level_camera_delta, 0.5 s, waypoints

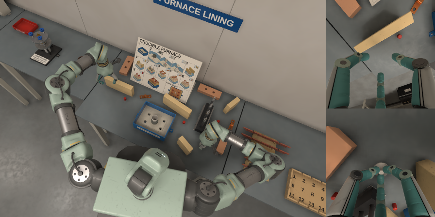R 307 1149 349, 0 100 0, -98 0 18, 11, tips 0 -11 147, 12 7 147, -12 7 147. L -269 1011 694, 0 100 0, 91 0 -43, 60, tips 0 38 146, 33 -19 146, -33 -19 146. Base. Camera 1953, 5 89 45, 100 -6 0

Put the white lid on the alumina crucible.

R500500500500500500489t500509496i490494495m510494495 L500500500500500500499t500499500i500500500m500500500 B500500500
